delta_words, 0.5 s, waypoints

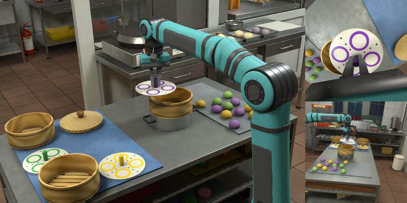R -11 540 1358, 0 100 0, -98 0 -19, 15. Base. Camera 736, -2 42 91, 100 4 0

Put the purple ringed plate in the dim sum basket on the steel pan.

R right 61 down 3 away 36 cw 5 close 15 B500500500
